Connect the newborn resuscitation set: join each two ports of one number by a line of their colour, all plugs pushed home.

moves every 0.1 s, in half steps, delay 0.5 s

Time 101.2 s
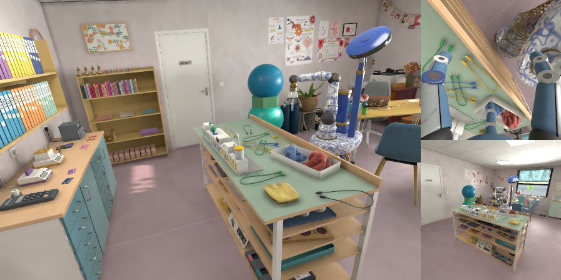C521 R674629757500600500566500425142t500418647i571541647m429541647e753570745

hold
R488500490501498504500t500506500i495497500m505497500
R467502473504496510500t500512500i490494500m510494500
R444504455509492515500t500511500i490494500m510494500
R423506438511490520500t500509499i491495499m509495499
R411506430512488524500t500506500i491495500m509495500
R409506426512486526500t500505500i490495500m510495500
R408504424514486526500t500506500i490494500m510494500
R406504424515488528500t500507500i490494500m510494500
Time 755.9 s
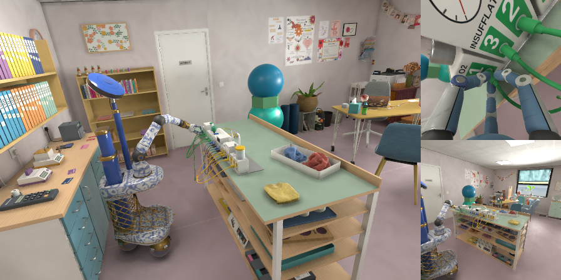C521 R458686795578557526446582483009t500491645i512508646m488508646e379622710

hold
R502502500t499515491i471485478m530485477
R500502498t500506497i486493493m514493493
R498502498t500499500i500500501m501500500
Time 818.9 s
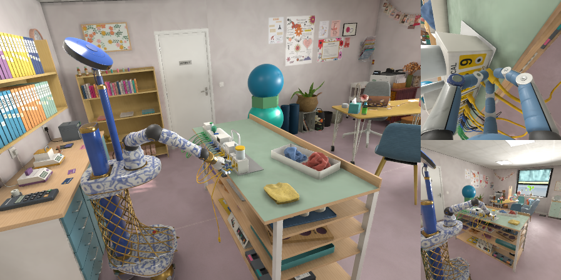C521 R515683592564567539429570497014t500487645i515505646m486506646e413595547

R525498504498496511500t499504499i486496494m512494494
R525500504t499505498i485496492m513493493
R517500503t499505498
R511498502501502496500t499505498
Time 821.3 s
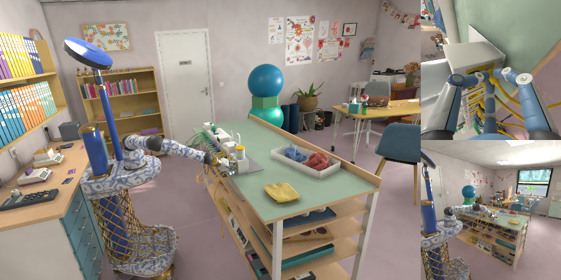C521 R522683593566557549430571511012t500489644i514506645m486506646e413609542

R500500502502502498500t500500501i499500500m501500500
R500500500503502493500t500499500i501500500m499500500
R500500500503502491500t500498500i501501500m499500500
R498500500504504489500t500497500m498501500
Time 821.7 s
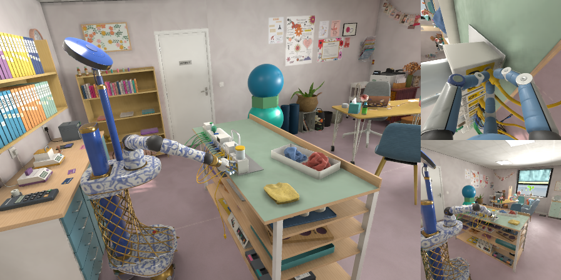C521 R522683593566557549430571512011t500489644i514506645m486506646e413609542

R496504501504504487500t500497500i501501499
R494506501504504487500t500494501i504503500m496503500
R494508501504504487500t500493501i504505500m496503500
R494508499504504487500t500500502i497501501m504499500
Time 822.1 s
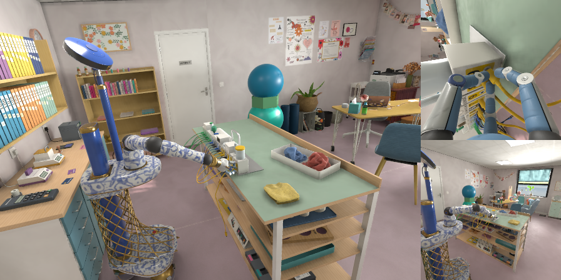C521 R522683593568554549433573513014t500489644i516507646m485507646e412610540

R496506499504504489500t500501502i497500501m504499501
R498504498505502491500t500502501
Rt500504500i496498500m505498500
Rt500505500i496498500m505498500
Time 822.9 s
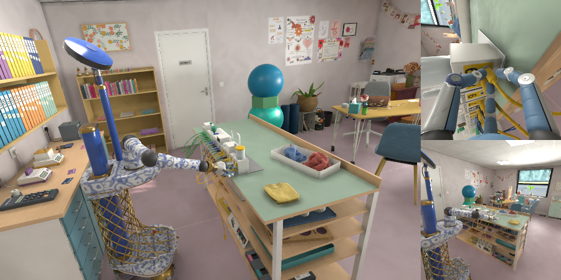C521 R521684592579539547446582521020t500483647i517510647m485508647e405627532

Rt500518489i475486483m526485482
Rt500519488i473485480m528484479
Rt500518489i473485481m528485480
Rt500515492i477487485m524487484
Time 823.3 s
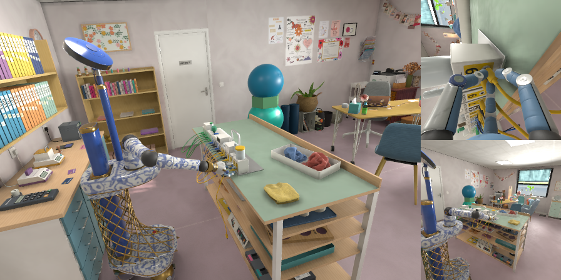C521 R521684592578541547445581520015t500486647i515508647m486507647e405627532

hold
hold
Rt500516490i475486483m526487482
Rt500518490i474486482m527486481
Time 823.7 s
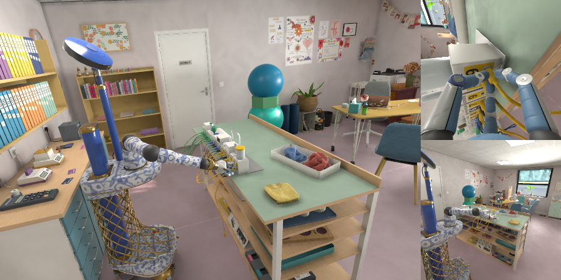C521 R522683593576545547442579519012t500488645i514508646m487506646e408620534

Rt500520488i471484479m530484478
Rt500515492i477488485m524488484
hold
Rt500517490i474486482m527486481
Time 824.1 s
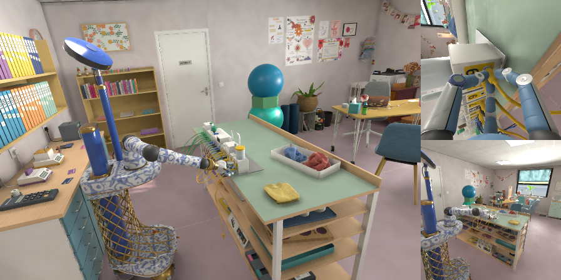C521 R522683593576545547442579519012t500488645i514508646m487506646e408620535

Rt500520488i471484478m530484477
Rt500522486i468483475m533483474
R504500499511500508500
R508500499531498517500t500516491i475487483m527487482
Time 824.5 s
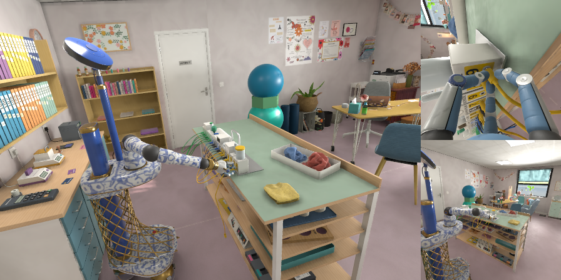C521 R522683593576545547442579519012t500488645i514508646m487507646e408620535

R512500500537498518500t500515492m526487482
R512500502533498515500t500517490i472485480m529485479
R511500504507498505500t500519488i469483476m531483475e509510507
R511498506470498493500t500520487i467482474m532481473e517464515
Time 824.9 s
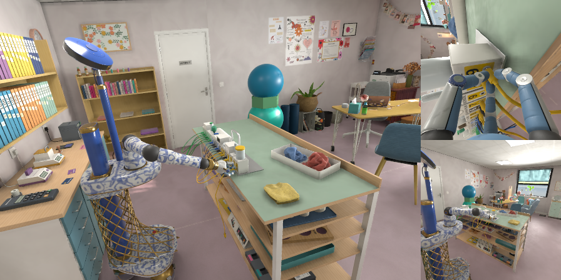C521 R522683593576545547442579519011t500488645i514508646m488506646e408620535

R510498509447498484500
R508498511441496483500t500519488m532482474
R508498511445496485500
R508498509455498487500
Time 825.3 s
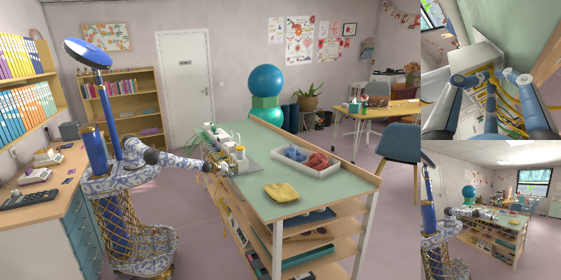C521 R522683592570541558433565535012t500489645i514508646m488508646e408625534

R507500505487500496500
R508504501527502506500
R508506499553502512500
R508506497563502512500
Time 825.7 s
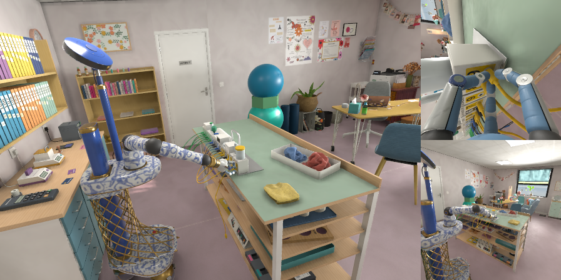C521 R523683593573552545438578511011t500490644i514508646m488507646e412612539

R508506497554502509500
R508506499540500508500
R509504503511500502500
R507500507477500494500t501519489i468484475m533482473
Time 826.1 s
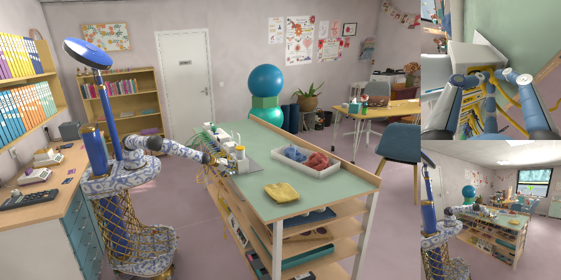C521 R523683594575553540441580504011t500490644i514508646m488507646e413609542

R507500507464500490500
R507500505470500493500
R507500505483500497500
R507500503492500499500i468482475m534484473
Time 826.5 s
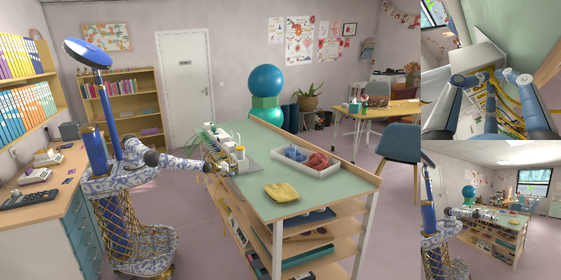C521 R524683592572540557435568533011t500490644i514508645m488507646e408628534

hold
hold
hold
hold
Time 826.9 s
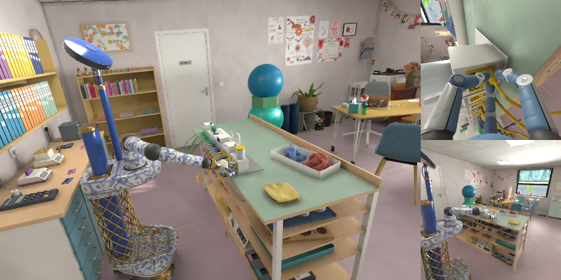C521 R523683593574547549439577519011t500490644i513509645m487506646e410620536

Rt501518489i468481474m535485472
hold
hold
hold
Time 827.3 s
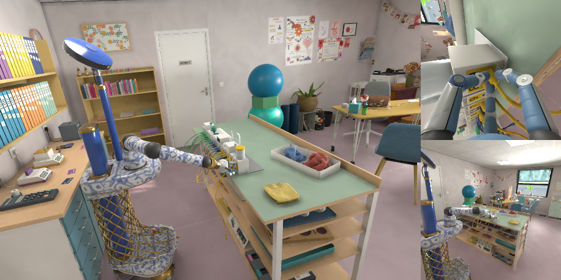C521 R523683593574548548439577517011t500490644i513509646m487506646e411617537

hold
hold
hold
hold
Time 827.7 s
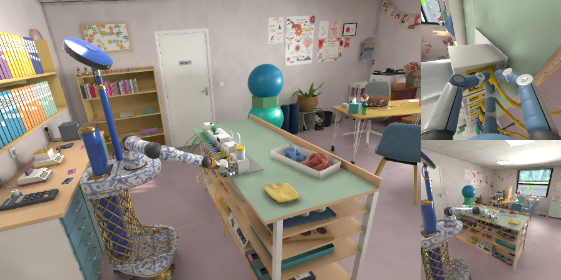C521 R523683593574548548439577517011t500490644i513509645m487507646e411617537

hold
hold
Rt501517490m535486472
hold
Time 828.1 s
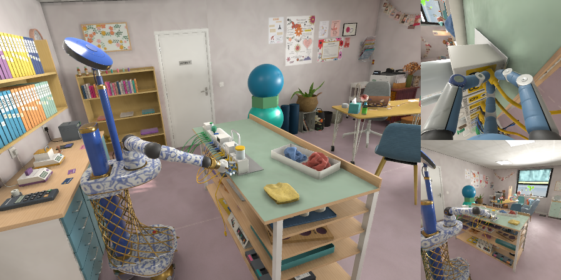C521 R523683593574548548439577517011t500490644i513509645m487507646e411617537

hold
hold
hold
hold
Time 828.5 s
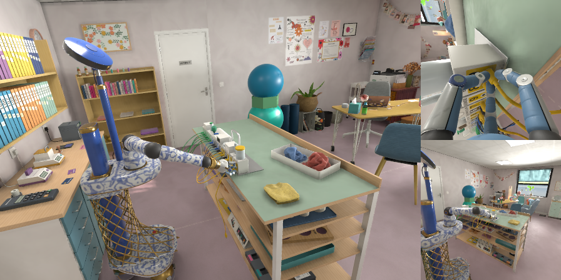C521 R523683593574548548439577517011t500490644i513509645m488507646e411617537

hold
hold
R502502502t500513493i475485482m528487480
R498502500500500500500t500504498i491494495m511496495
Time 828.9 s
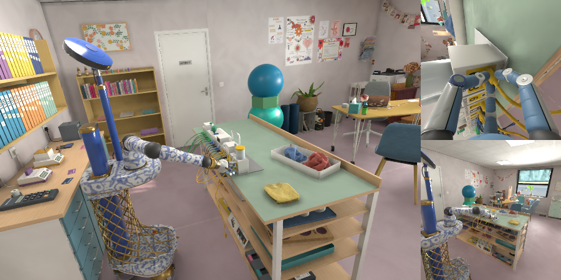C521 R523683593574548548439577517011t500490644i513509646m488507646e411617537

Rt500500499i500501500m500501500
R498500500t500500499i501501500m499501500
R496500499t500499500i501501500m499501500
R491498497t500499500i501501500m499501500
R485492492t500494500i504503500m496504500
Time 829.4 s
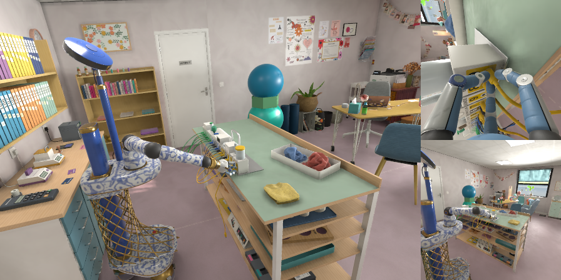C521 R523683593574548548439577517011t500489645i514509646m487506646e410617537

R477486485t500495501i502502500m498502500
R466478479t500491501i506503500m494504500
R453472473t500489501i509504500m491505500
R435472462494496499500t500490501i507503500
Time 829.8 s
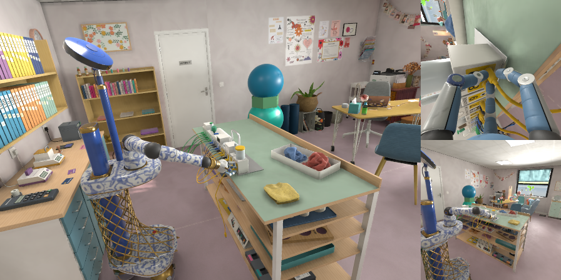C521 R523683593574548548439577517017t500486645i516510646m485507647e410617537

R422474446485492494500m495503500
R426482423472484488500
R435494403459478484500t500499500
R440500392455476483500e418494469
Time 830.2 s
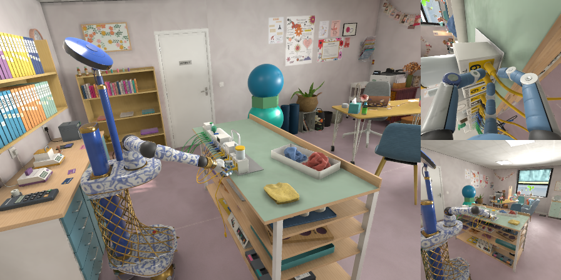C521 R516679589574548547439577517029t500478646i521513646m480511646e405614533

R441500390453476483500e416504471
R441500390451476484500e421508477
R442502392453474483500e418514479
R442508392453474483500e422524482
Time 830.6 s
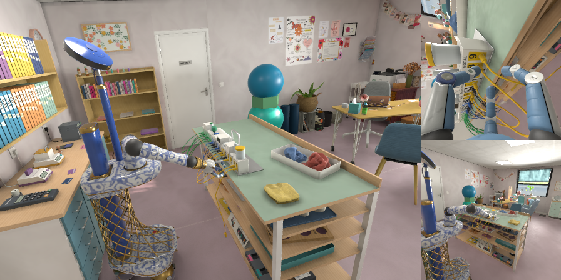C521 R501675575573551545443582499044t500471647i526515646m474515647e390606526

R442518394453474483500
R443534400451472486500
R447552410451472488500
R454578431452472490500
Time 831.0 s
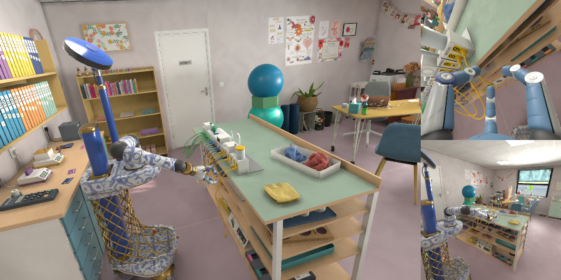C521 R487675552573557538458581459044t500470647i526515646m474515647e372606519

R464600453450470490500e477570496
R478612477450470492500
R488620498452470494500
R494622513452470494500
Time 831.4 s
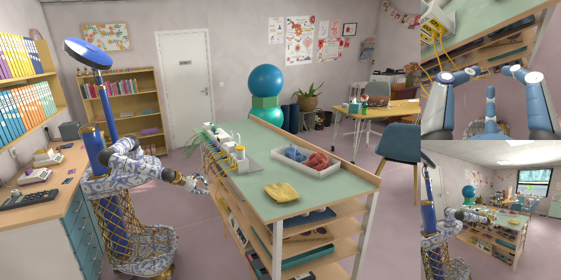C521 R475681528573561530479563425044t500470647i526515646m474515647e355614516

R497620521452470494500e535540502
R501618532453468496500e565522503
R507614545453468498500e627466509
R514598559455470499500e694422531
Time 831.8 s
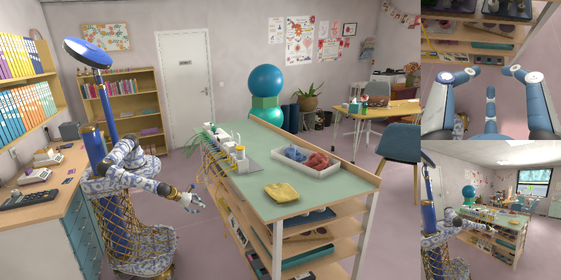C521 R468703519572565523502531405044t500470647i526515646m474515647e350628515

R519576566460470501500e706432557
R527562566456472501500e686468583
R533554590456470501500e669490604
R538542605454468504500e654496623
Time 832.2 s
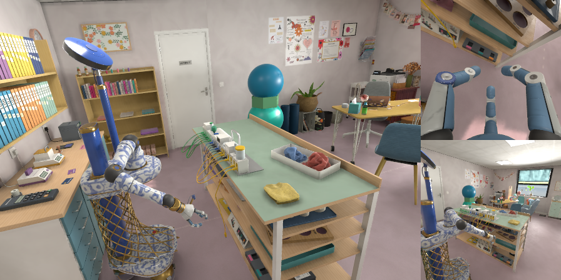C521 R468730525571569515525496403044t500470647i526515646m474515647e358638516

R541534611454466506500e637498640
R541528615454464506500
R542526619457464507500
R542524617457466507500
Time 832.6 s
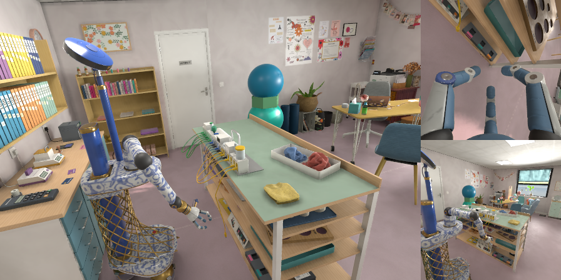C521 R473748541568573509546467418044t500470647i526515646m474515647e397628527

R541522615459468507500
R533518600464474506500
R522514573474482504500
R511510543487490504500
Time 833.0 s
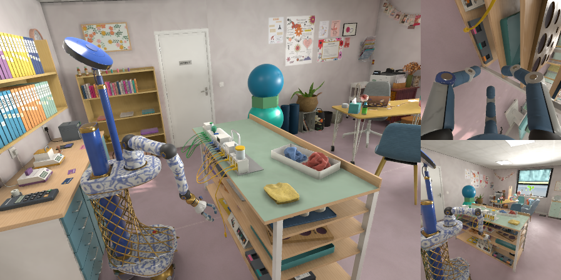C521 R481756565564577502566446449044t500470647i526515646m474515647e426628555

R503504518494496503500
hold
hold
hold
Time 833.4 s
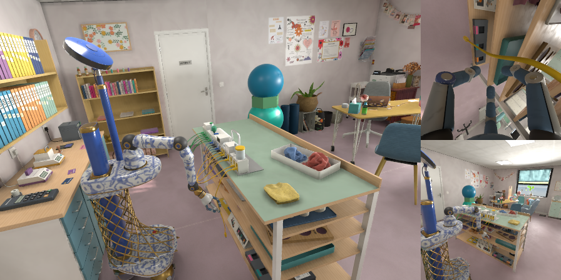C521 R489761587561579494577439482044t500470647i526515646m474515647e438631590

hold
hold
R500502498
hold
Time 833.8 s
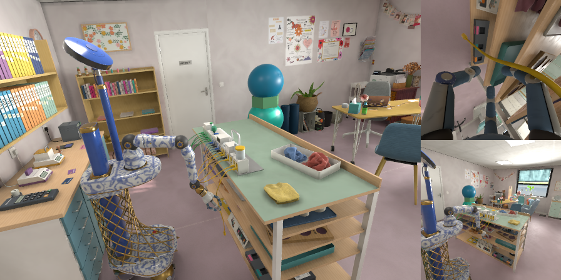C521 R490762590560579492578439488044t500470647i526515646m474515647e439632599

hold
hold
R498500500
R498504500e500506502
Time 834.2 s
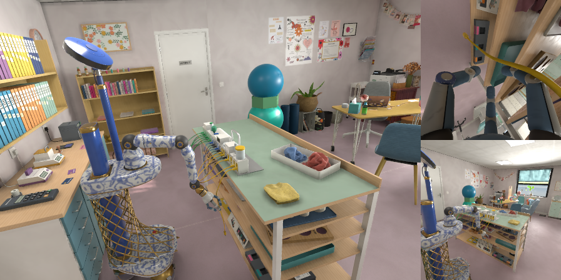C521 R490762590560580492579439487044t500470647i526515646m474515647e439632599

R500514500e500516502
R500526500e500528502
R500538500e500538500
R500546500e500546500
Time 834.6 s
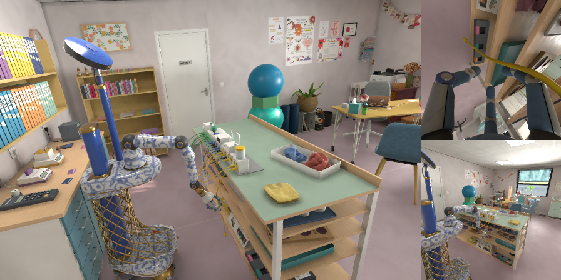C521 R490762590560580492579439487044t500470647i526515646m474515647e439632598

R500554500e500554500
R500548500e500550500
R500544500e500544500
R500544500e500546500
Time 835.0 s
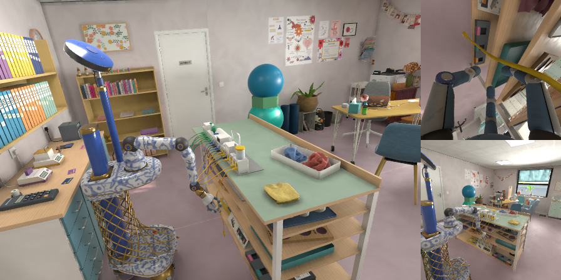C521 R489767590560580492579439487044t500470647i526515646m474515647e439636599

R500542500e500542500
R500542500e500542500
R500542500e500544500
R500538500e500540500
